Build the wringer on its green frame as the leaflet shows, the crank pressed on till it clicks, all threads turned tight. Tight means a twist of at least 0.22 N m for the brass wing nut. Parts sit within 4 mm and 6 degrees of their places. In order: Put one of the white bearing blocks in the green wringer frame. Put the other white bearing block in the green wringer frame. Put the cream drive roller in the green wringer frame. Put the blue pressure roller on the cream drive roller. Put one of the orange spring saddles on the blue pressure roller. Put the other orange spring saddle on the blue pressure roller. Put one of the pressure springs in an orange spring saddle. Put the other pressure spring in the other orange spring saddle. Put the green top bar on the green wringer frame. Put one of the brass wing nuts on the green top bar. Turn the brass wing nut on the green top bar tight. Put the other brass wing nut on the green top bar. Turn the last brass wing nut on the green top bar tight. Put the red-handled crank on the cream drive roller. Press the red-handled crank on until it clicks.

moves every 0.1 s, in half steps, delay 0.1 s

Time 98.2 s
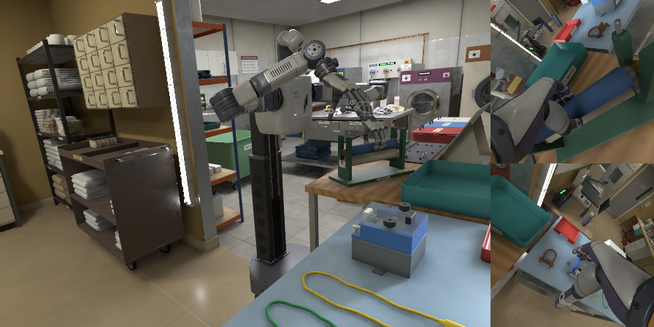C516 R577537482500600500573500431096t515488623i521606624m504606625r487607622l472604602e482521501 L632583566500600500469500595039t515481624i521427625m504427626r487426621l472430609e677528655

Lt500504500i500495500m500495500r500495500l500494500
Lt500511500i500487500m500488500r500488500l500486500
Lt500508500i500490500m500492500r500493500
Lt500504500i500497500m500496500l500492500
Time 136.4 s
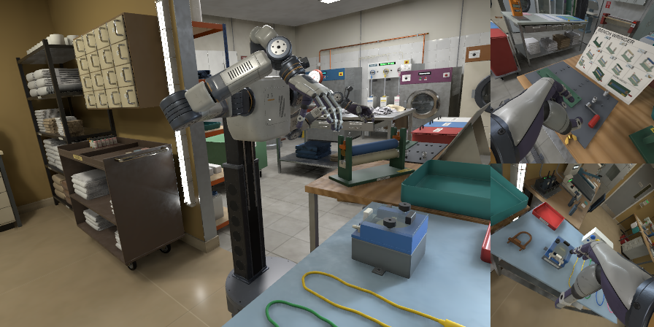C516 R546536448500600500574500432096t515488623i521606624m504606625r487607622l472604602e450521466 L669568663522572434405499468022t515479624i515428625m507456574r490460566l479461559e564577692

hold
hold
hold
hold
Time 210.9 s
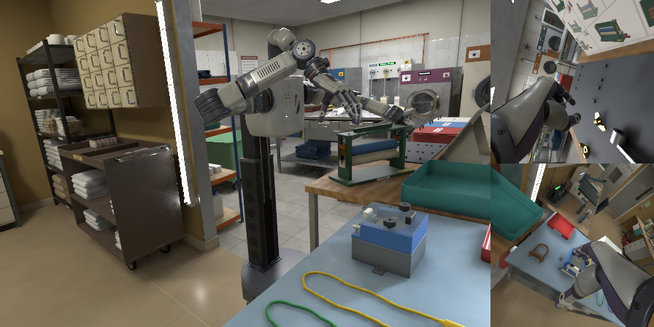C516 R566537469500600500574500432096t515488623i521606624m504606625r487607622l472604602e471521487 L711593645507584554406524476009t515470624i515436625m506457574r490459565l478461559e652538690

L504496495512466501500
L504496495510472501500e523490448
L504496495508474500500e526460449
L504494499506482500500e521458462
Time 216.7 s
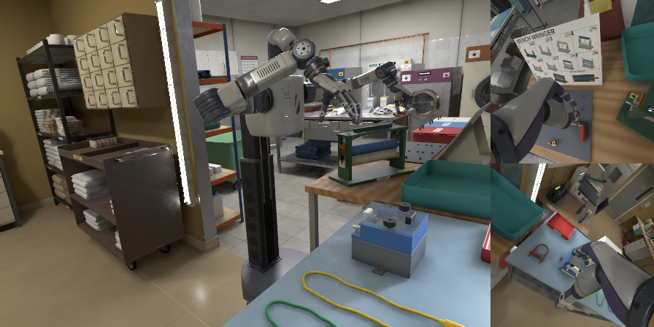C516 R566537470500600500574500432096t515488623i521606624m504606625r487607622l472604602e471521487 L688553613477596485405482526001t514464624i516442625m506456567r490459559l479459554e645522703

L469498448482518522500
L467504445482518522500
Re499500502 L467506445483516522500e517498478
L467506445485514523500
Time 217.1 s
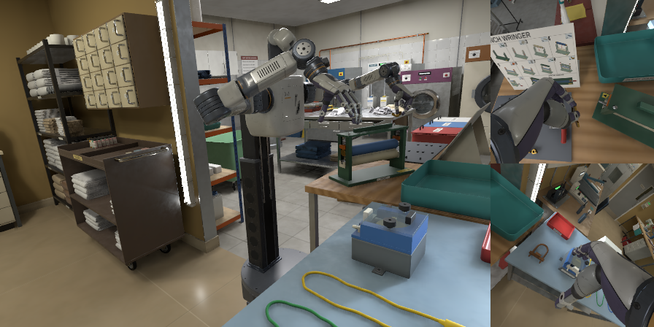C516 R566537469500600500574500432096t515488623i521606624m504606625r487607622l472604602e471521487 L681553602461589477413472540001t514464624i516442625m506456567r490459559l479459554e648523699

L468504443485514525500
L468508443487514525500
L468508443487514523500
L469512446490512522500
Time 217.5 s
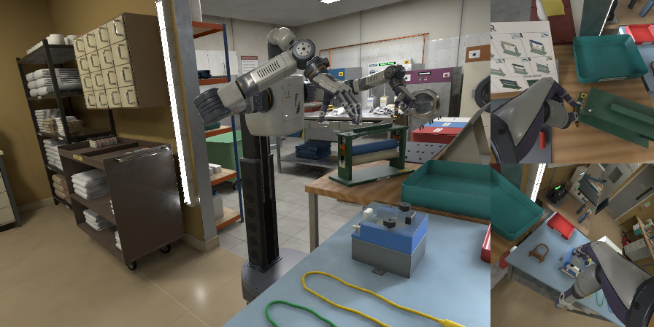C516 R566537469500600500574500432096t515488623i521606624m504606625r487607622l472604602e471521487 L674554590444578473423463552001t514464624i516442625m506456567r490459559l479459554e652524694

L473516455492510521500
L485514473494506513500
L494506490
hold
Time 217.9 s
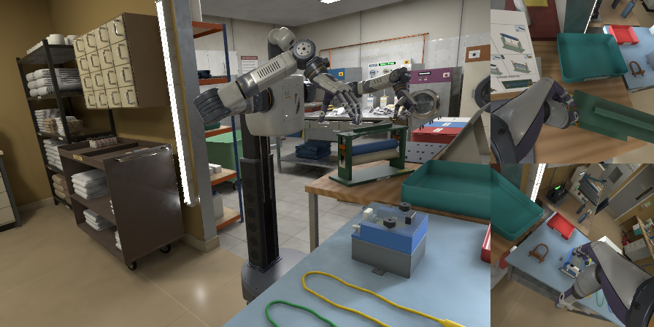C516 R566537469500600500574500432096t515488623i521606624m504606625r487607622l472604602e471521487 L669556583434570473431457558001t514464624i516442625m506456567r490459559l479459554e655527687

hold
L500500500503498505500
L501502498503498511500
L502504499505496514500
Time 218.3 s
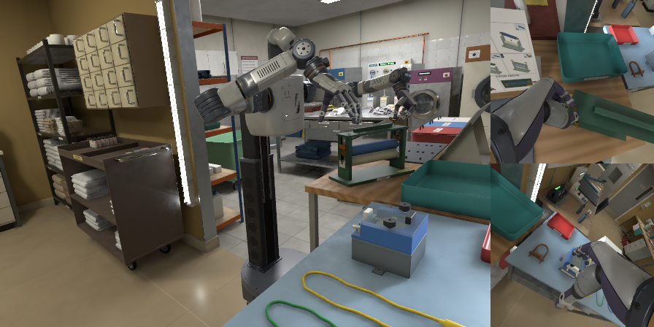C516 R566537470500600500574500432096t515488623i521606624m504606625r487607622l472604602e471521487 L669556583432569473432455558001t514464624i516442625m506456567r490459559l479459554e655527687

L502504501505496514500e504496495
L502504501505496514500
L502502501505496514500
L501504498505496514500
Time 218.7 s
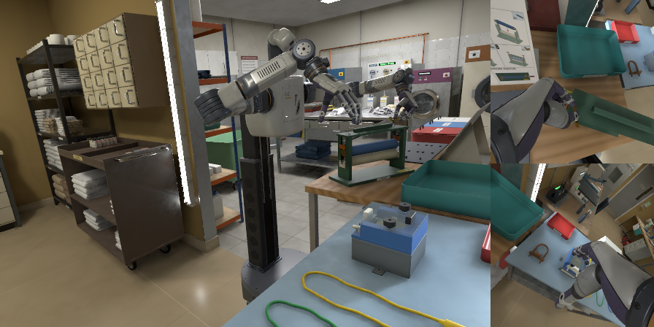C516 R566537469500600500574500432096t515488623i521606624m504606625r487607622l472604602e471521487 L669556583427562473435447555001t514464624i516442625m506456567r490459559l479459554e656527685

L501506498505496514500
L500506500
L502506501
L499506502
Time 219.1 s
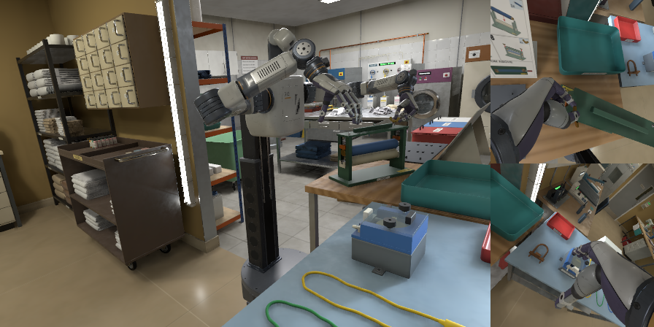C516 R566537469500600500574500432096t515488623i521606624m504606625r487607622l472604602e472521487 L669557582423558473438441552001t514464624i516442625m506456567r490459559l479459554e657527684

L500506500
L499504498
L497502495
L501500496
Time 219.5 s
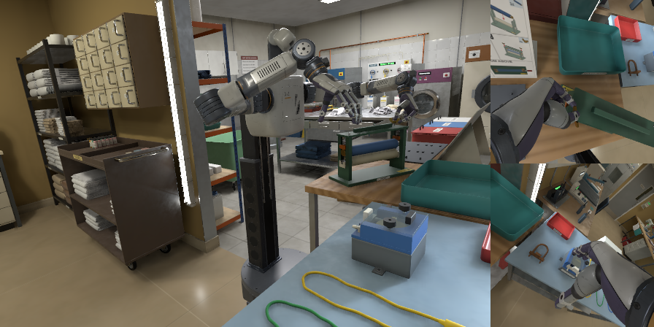C516 R566537469500600500574500432096t515488623i521606624m504606625r487607622l472604602e472521487 L669558582423558473438441552001t514464624i516442625m506456567r490459559l479459554e657528684

L504500499
L507500504
L502500509
L498500508
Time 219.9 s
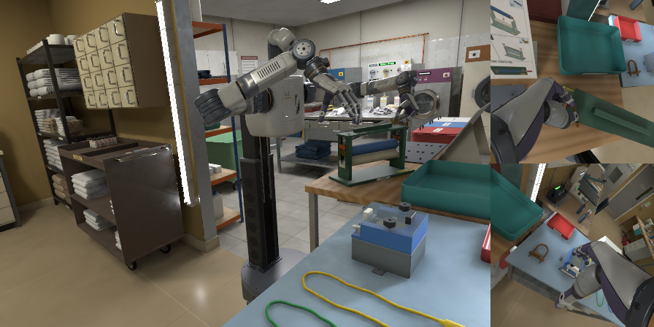C516 R566537469500600500574500432096t515488623i521606624m504606625r487607622l472604602e472521487 L670558582423558473438441552001t514464624i516442625m506456567r490459559l479459554e657528683

L493500504
L494500498
L497500495
L502502494
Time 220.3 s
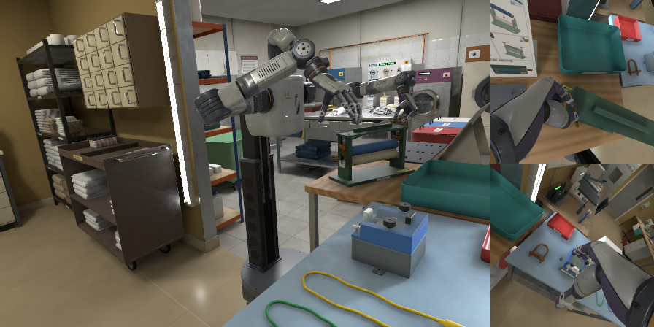C516 R566537470500600500574500432096t515488623i521606624m504606625r487607622l472604602e472521487 L669558583423558473438441552001t514464624i516442625m506456567r490459559l479459554e656528685

L502504499
L502506501
L501506502
hold
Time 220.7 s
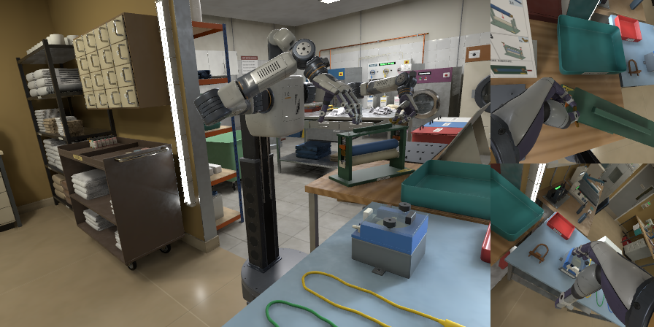C516 R566537469500600500574500432096t515488623i521606624m504606625r487607622l472604602e472521487 L669559582423558473438441552000t514464624i516442625m506456567r490459559l479459554e657528684

hold
hold
L503498497
L505496495
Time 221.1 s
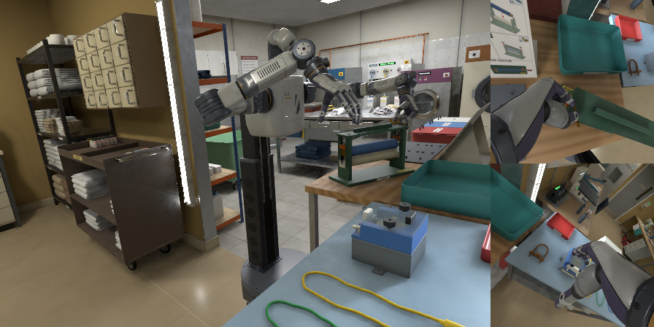C516 R566537469500600500574500432096t515488623i521606624m504606625r487607622l472604602e472521487 L669559583423558473438441552001t514464624i516442625m506456567r490459559l479459554e657528684

L505496495
Lt501493498i501504498
Lt501494498i501504499
Lt501493498i501505499m500500499
